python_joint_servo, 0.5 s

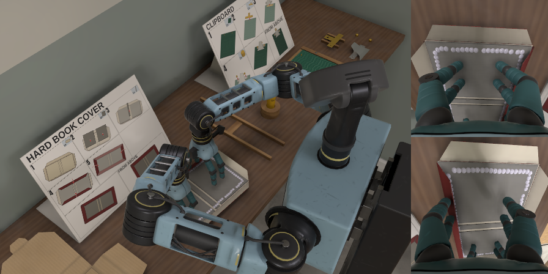R joints 65 37 -78 103 -104 93 77, 423 -114 33, -11 3 -99, -97 24 11, 91, tips 19 -58 134, 19 49 136, -19 49 136, -19 -58 134. L joints 98 17 -119 95 -84 63 61, 440 35 17, 0 0 -100, 97 -23 0, 54, tips 19 35 131, 19 -36 131, -19 -36 131, -19 34 131. Torso joints 710. Base. Camera -27 714 1205, 32 -59 -74, -88 -48 0
right.servo_j([1.136, 0.649, -1.355, 1.800, -1.807, 1.615, 1.352])
right.gripper.move(0.091)
right.move_thumb(0.019, -0.058, 0.134)
right.move_index(0.019, 0.049, 0.136)
right.move_middle(-0.019, 0.049, 0.136)
right.move_ring(-0.019, -0.058, 0.134)
left.servo_j([1.708, 0.297, -2.069, 1.657, -1.469, 1.102, 1.070])
left.gripper.move(0.054)
left.move_thumb(0.019, 0.035, 0.131)
left.move_index(0.019, -0.036, 0.131)
left.move_middle(-0.019, -0.036, 0.131)
left.move_ring(-0.019, 0.034, 0.131)
torso.move(0.710)
base.move(0.000, 0.000, 0.000)

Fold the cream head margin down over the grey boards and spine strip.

right.servo_j([1.111, 0.652, -1.371, 1.825, -1.823, 1.598, 1.375])
right.gripper.move(0.110)
right.move_thumb(0.019, -0.064, 0.132)
right.move_index(0.019, 0.062, 0.132)
right.move_middle(-0.019, 0.062, 0.132)
right.move_ring(-0.019, -0.062, 0.133)
left.servo_j([1.700, 0.293, -2.072, 1.647, -1.471, 1.099, 1.066])
left.gripper.move(0.053)
left.move_thumb(0.018, 0.037, 0.131)
left.move_index(0.019, -0.034, 0.132)
left.move_middle(-0.019, -0.035, 0.131)
left.move_ring(-0.019, 0.036, 0.132)
